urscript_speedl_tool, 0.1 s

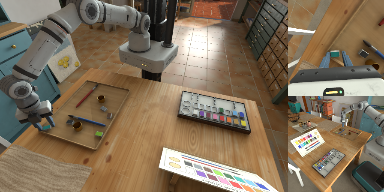R -423 547 369, 0 100 -1, 91 1 41, 38. Camera 574, 1 70 72, 100 -1 0

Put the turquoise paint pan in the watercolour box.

speedl(in_tool([0.000, 0.045, 0.000, 0.00, 0.00, 0.00]), a=5)
rq_move(166)
